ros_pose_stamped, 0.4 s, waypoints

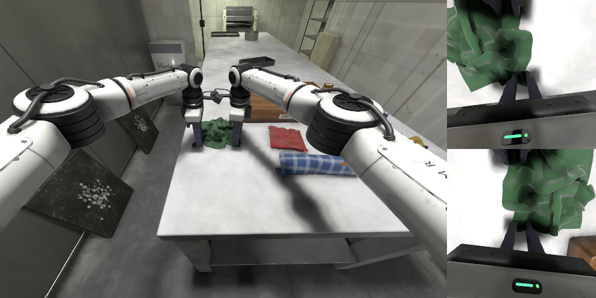R 622 -54 13, 0 0 -100, 98 -20 0, 25. L 616 99 13, 0 0 -100, -100 -1 0, 24. Base. Head 0 45. Camera 149 0 430, 71 0 -70, 0 -100 0
right_pose: {position: {x: 0.6218, y: -0.0540, z: 0.0134}, orientation: {x: 0.775, y: 0.632, z: 0.002, w: 0.001}}
right_gripper: {position: 0.0247}
left_pose: {position: {x: 0.6157, y: 0.0989, z: 0.0133}, orientation: {x: -0.710, y: 0.704, z: -0.001, w: 0.001}}
left_gripper: {position: 0.0243}
base: {forward: 0.0000, left: 0.0000, turn_left: 0.000}
head: {pan: -0.001, tilt: 0.784}

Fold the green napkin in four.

right_pose: {position: {x: 0.6246, y: -0.0551, z: 0.0073}, orientation: {x: 0.775, y: 0.632, z: 0.001, w: 0.003}}
right_gripper: {position: 0.0140}
left_pose: {position: {x: 0.6185, y: 0.0988, z: 0.0092}, orientation: {x: -0.710, y: 0.704, z: 0.000, w: 0.003}}
left_gripper: {position: 0.0136}
base: {forward: 0.0001, left: 0.0000, turn_left: 0.000}
head: {pan: -0.003, tilt: 0.783}
